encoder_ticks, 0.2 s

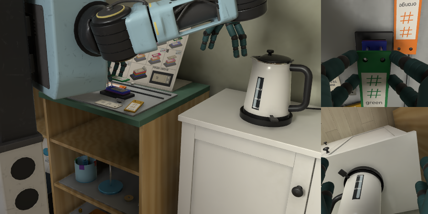R joints 111 36 -95 86 -74 98 141, 508 -161 260, 0 0 -100, 0 100 0, 112, tips 19 -66 131, 19 66 131, -19 66 131, -19 -66 131. L joints 105 74 -115 117 -91 80 53, 411 316 85, -1 1 -100, 98 20 -1, 36, tips 19 25 131, 19 -27 131, -19 -27 131, -19 26 131. Torso joints 662. Base. Camera -339 -850 463, 62 71 -35, 76 -65 2
3307,2461,965,3031,1208,3164,3647,112,19,-66,131,19,66,131,-19,66,131,-19,-66,131,3243,2893,745,3380,1011,2955,2655,36,19,25,131,19,-27,131,-19,-27,131,-19,26,131,662,0,0,2048

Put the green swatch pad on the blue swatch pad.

3307,2460,965,3031,1208,3164,3647,112,19,-66,131,19,66,131,-19,66,131,-19,-66,131,3226,2888,738,3377,998,2935,2659,21,19,11,126,19,-3,123,-19,-4,123,-19,3,123,662,0,0,2048
